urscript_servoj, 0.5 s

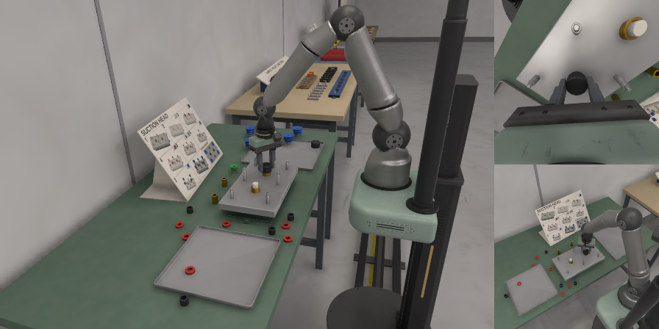R joints -12 19 -5 123 3 38 45, 449 54 95, 0 0 -100, 64 77 0, 39. Torso joints 522. Base. Camera 60 1218 700, 33 -84 -44, -94 -35 -5
servoj([-0.2133, 0.3382, -0.0924, 2.1410, 0.0473, 0.6640, 0.7818])
rq_move(165)
set_torso([0.522])
set_base([0.000, 0.000, 0.0000])

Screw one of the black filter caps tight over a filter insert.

servoj([-0.4039, 0.3590, -0.3146, 2.1374, 0.1751, 0.6708, 1.6620])
rq_move(254)
set_base([0.000, 0.000, 0.0003])
